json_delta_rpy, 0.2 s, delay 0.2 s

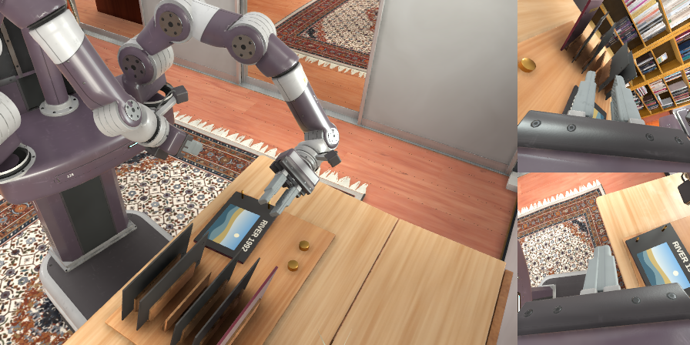R 303 124 164, -1 71 -71, 100 2 0, 0. L 511 147 116, 18 -97 -16, -69 -24 69, 25. Base. Camera 922 -336 741, -52 56 -65, 73 69 1

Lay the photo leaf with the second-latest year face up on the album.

{"left": {"position": {"x": 19.3, "y": -20.7, "z": -3.1}, "rotation": {"roll": 0.8, "pitch": -8.1, "yaw": -1.1}}}
